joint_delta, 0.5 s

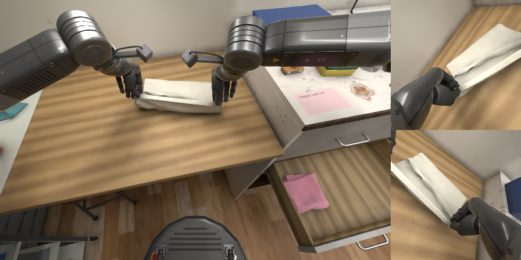R joints 116 30 -107 106 -104 69 -104, 509 -68 878, -18 -1 -98, 98 9 -18, 0, tips 15 40 125, 22 51 126, 4 49 125, -12 47 122, -28 49 110. L joints 89 47 -72 108 65 -87 53, 523 183 881, -18 2 -98, -98 8 18, 0, tips 18 -50 120, 21 -59 127, 4 -46 122, -12 -48 122, -27 -50 109. Torso joints 192. Base. Head 0 48. Camera 145 1 1262, 55 0 -84, 0 -100 0

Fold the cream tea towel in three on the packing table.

R496481509437541509450500t507546471i496473486m502488493r500500500l500500500 L511471503433523492462500t503470479i498529486m500504497r500500500 B500500500
